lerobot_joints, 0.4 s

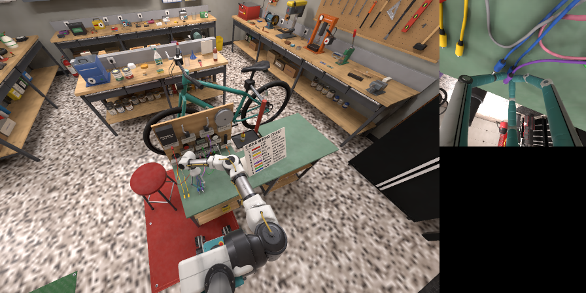R joints 76 6 -108 64 106 -90 140, 471 -18 29, -48 -15 -87, 16 -98 8, 7, tips 0 -20 199, 4 2 200, -5 1 200. Torso joints 485. Base. Camera 13 -26 1165, 57 -17 -80, -30 -95 -1
{"j1.pos": 76.2, "j2.pos": 5.6, "j3.pos": -107.8, "j4.pos": 64.4, "j5.pos": 106.3, "j6.pos": -89.8, "j7.pos": 139.8, "grip.pos": 4, "thumb_x.pos": 0.0, "thumb_y.pos": -20.4, "thumb_z.pos": 199.2, "index_x.pos": 3.7, "index_y.pos": 1.7, "index_z.pos": 199.9, "middle_x.pos": -5.1, "middle_y.pos": 1.1, "middle_z.pos": 200.2, "t1.pos": 485.5, "forward.pos": 0.0, "left.pos": 0.0, "turn_left.pos": 0.0}

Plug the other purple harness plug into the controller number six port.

{"j1.pos": 75.9, "j2.pos": 5.4, "j3.pos": -107.8, "j4.pos": 63.8, "j5.pos": 106.1, "j6.pos": -89.8, "j7.pos": 139.5, "grip.pos": 0, "thumb_x.pos": 0.0, "thumb_y.pos": -17.6, "thumb_z.pos": 198.7, "index_x.pos": -2.5, "index_y.pos": -1.3, "index_z.pos": 197.7, "middle_x.pos": 2.3, "middle_y.pos": -1.8, "middle_z.pos": 197.1, "t1.pos": 485.4, "forward.pos": 0.0, "left.pos": 0.0, "turn_left.pos": 0.0}
